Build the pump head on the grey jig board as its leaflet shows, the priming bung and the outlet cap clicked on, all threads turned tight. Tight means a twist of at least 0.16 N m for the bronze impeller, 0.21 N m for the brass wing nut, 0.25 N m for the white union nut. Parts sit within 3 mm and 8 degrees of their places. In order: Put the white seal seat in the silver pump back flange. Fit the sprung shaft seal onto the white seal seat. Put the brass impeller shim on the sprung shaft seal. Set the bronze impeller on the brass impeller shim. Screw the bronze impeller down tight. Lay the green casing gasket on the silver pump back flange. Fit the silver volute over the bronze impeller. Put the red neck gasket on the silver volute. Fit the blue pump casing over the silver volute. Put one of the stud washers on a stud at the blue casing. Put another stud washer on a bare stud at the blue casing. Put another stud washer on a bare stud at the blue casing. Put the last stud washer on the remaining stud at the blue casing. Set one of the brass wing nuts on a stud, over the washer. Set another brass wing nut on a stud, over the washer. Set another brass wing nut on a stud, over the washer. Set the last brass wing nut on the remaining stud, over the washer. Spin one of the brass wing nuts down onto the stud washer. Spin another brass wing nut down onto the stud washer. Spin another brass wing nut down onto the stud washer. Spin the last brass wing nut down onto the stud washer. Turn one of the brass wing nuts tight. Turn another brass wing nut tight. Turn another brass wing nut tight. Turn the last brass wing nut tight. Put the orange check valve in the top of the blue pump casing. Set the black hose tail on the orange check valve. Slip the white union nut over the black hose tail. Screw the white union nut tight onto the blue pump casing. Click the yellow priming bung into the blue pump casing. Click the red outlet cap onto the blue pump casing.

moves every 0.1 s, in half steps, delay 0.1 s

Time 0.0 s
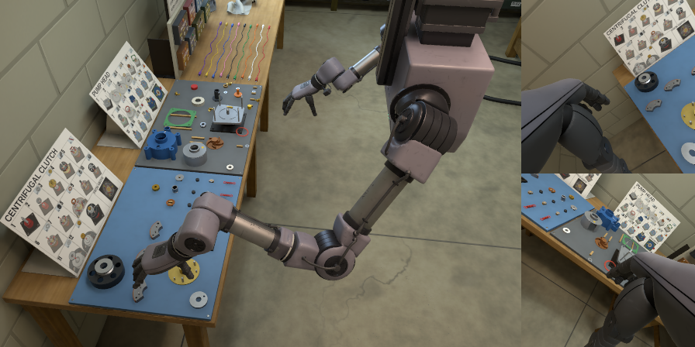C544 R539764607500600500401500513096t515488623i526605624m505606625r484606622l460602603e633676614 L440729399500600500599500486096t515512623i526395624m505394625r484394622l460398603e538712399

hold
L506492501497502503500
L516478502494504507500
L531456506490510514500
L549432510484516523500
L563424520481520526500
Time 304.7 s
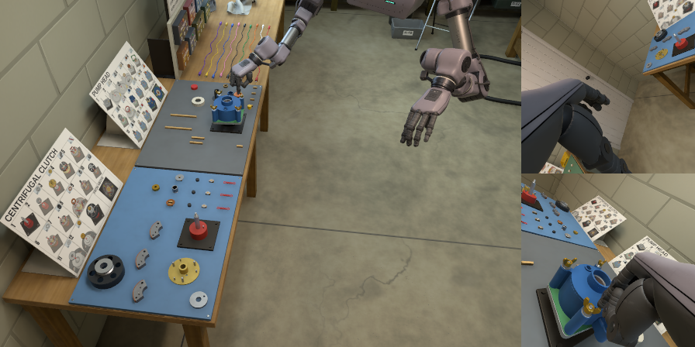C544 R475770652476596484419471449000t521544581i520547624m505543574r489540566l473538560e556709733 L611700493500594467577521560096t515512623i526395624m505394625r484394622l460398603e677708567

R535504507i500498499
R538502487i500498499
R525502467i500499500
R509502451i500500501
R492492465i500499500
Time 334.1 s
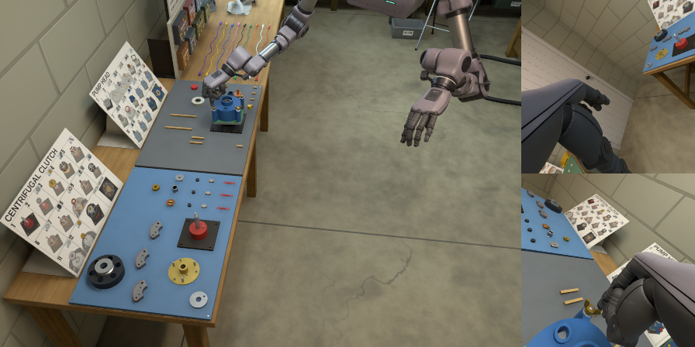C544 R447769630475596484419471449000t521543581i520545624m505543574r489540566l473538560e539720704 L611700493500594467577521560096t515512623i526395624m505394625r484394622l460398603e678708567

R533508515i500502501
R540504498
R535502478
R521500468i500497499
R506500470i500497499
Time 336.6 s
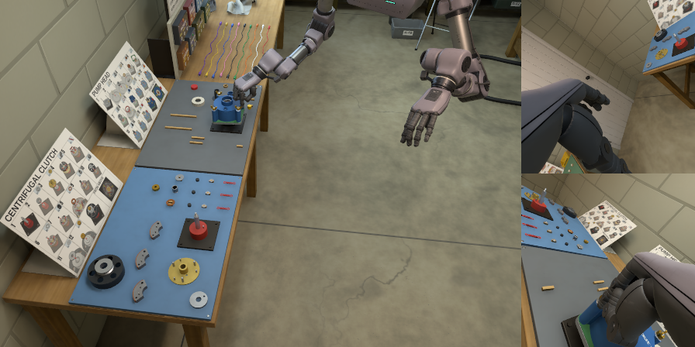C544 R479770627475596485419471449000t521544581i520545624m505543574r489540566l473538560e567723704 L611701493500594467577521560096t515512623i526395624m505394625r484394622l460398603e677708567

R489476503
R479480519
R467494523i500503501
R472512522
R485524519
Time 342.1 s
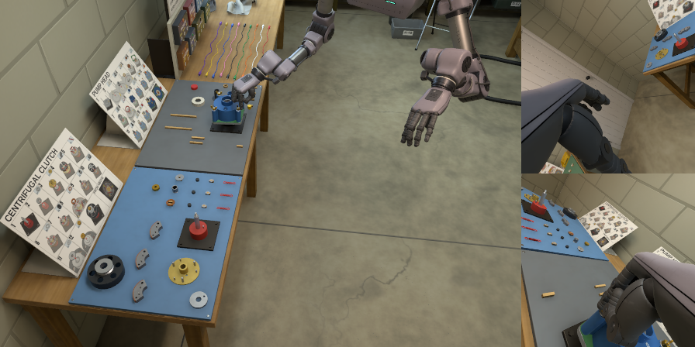C544 R478769624475596484419471449000t521544581i520544623m505543574r489540566l473538560e566724702 L611700493500594467577521560096t515512623i526395624m505394625r484394622l460398603e677708567

R467492525i500503501
R470510521
R485524517
R511518515
R531508514
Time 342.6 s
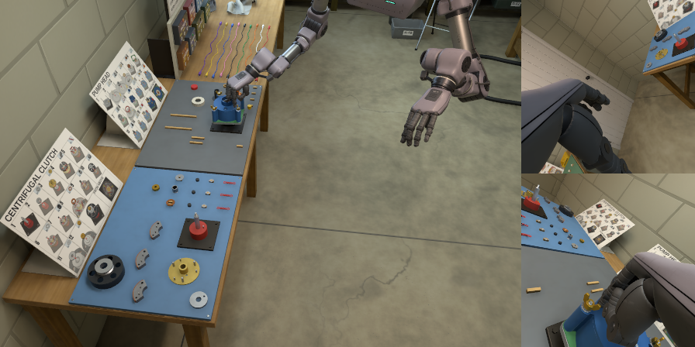C544 R472770630475596484419471449000t521544581i520547625m505543574r489540566l473538560e560722708 L611700493500594467577521560096t515512623i526395624m505394625r484394622l460398603e677708567

R540502498
R535502478i500495498
R517502459
R499500456i500497499
R489486477i500499500
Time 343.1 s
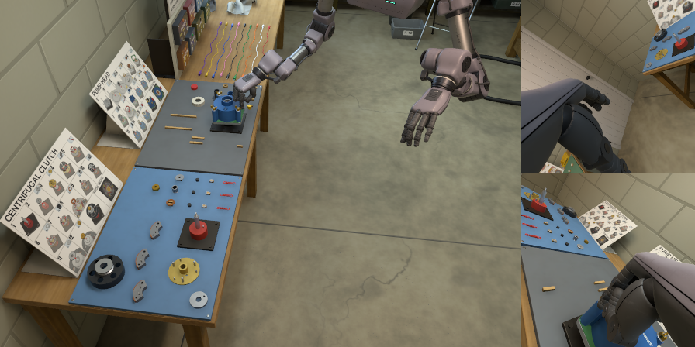C544 R479771626475596484419471449000t521544581i520544623m505543574r489540566l473538560e567723705 L611700493500594467577521560096t515512623i526395624m505394625r484394622l460398603e677708567

R487476503
R477482519i500502501
R467494525i500504502
R472510522
R485524517
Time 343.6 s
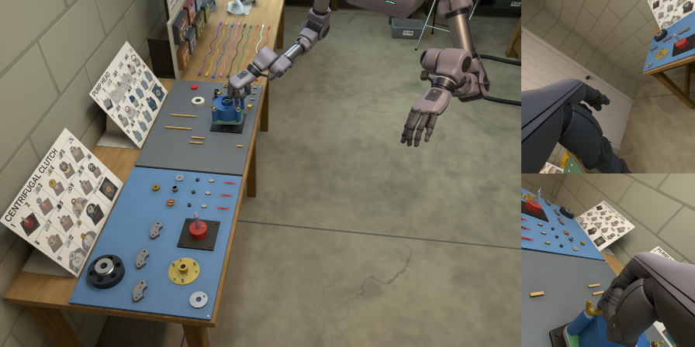C544 R473768628475596484419471449000t521544581i520545624m505543574r489540566l473538560e562723706 L611700493500594467577521560096t515512623i526395624m505394625r484394622l460398603e678708567

R511520515
R533508515
R542504498
R535502478
R514500462
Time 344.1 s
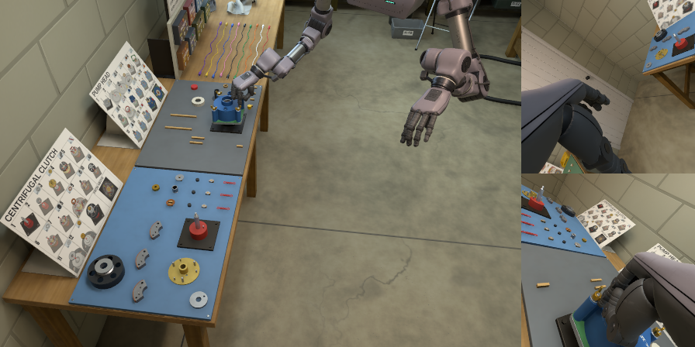C544 R478771630475596485419471449000t521544581i520547625m505543574r489540566l473538560e565722708 L611701493500594467577521560096t515512623i526395624m505394625r484394622l460398603e677708567

R496498460
R487486478i500502501
R487476501
R477480519
R467492525i500505502
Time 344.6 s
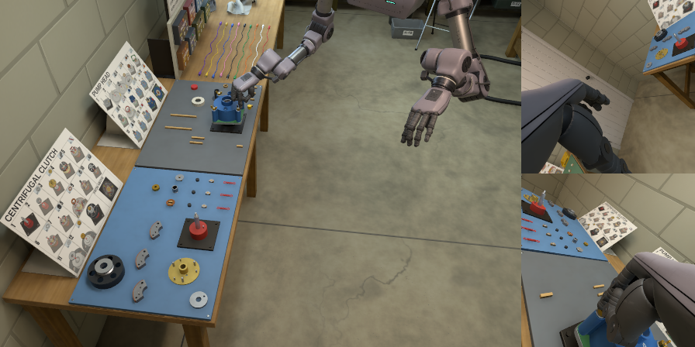C544 R477768625475596484419471449000t521544581i520544623m505543574r489540566l473538560e566724703 L611700493500594467577521560096t515512623i526395624m505394625r484394622l460398603e677708567

R470510521
R485524517i500501500
R513518516
R531506514
R538502497i500496499
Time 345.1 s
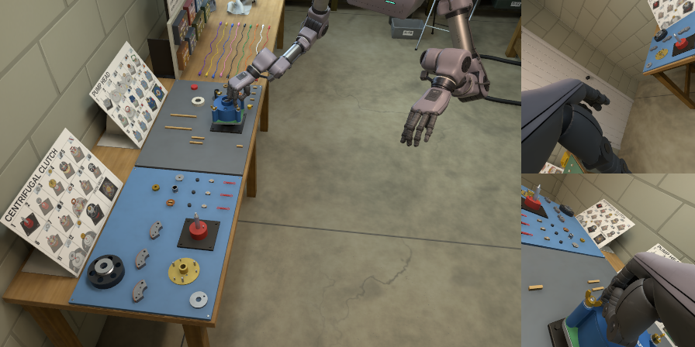C544 R475771631475596484419471449000t521544581i521551626m505543574r489540566l473538560e562722709 L611700493500594467577521560096t515512623i526395624m505394625r484394622l460398603e677708567

R535502478
R518502461
R499500456i500497499
R487486478i500502501
R487476503
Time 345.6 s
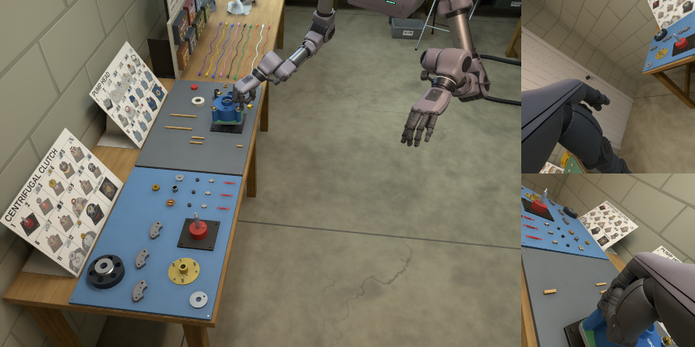C544 R478771624475596484419471449000t521544581i520543623m505543574r489540566l473538560e567724702 L611700493500594467577521560096t515512623i526395624m505394625r484394622l460398603e677708567

R479480519
R467494525i500504501
R470510519
R485522517i500502501
R511518515i500502501
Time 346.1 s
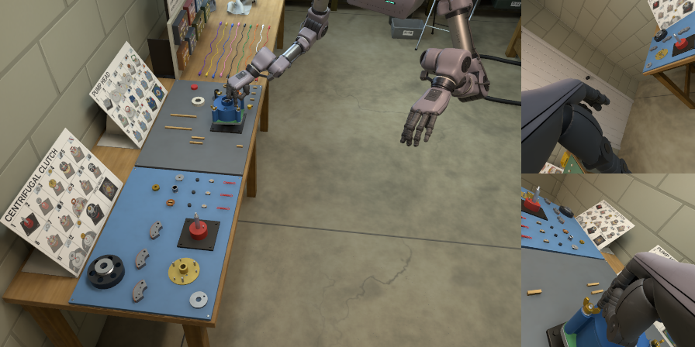C544 R472769629476596484419471449000t521544581i520545624m505543574r489540566l473538560e560723707 L611700493500594467577521560096t515512623i526395624m505394625r484394622l460398603e677708567

R531508514
R542504498
R536502480i500497499
R522502471i500497499
R506502475i500497499
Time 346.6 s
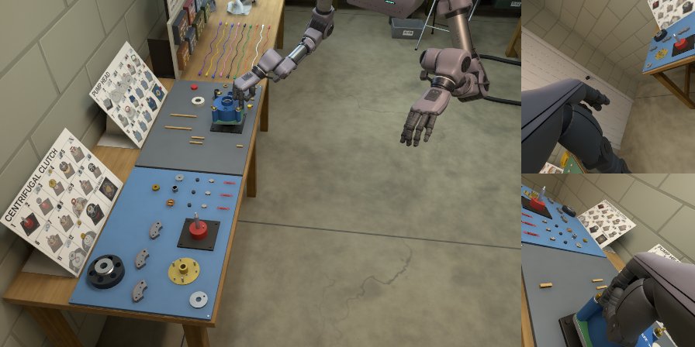C544 R479771629475596485419471449000t521544581i520547625m505543574r489540566l473538560e566723707 L611701493500594467577521560096t515512623i526395624m505394625r484394622l460398603e677708567

R500500485
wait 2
Ri500504502
Ri500505502
R498494500
R500488500
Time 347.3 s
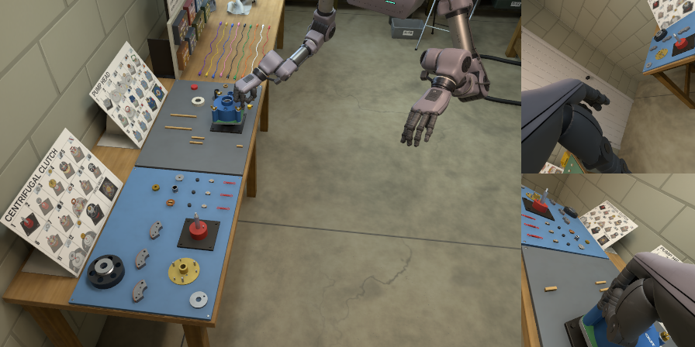C544 R480771627475596485419471449000t521543581i520544623m505543574r489540566l473538560e568724704 L611700493500594467577521560096t515512623i526395624m505394625r484394622l460398603e677708567

R498476500i501506502
R498464500i501506502
R497462497i501506502
R499470498i500503501
R499482498i500499500
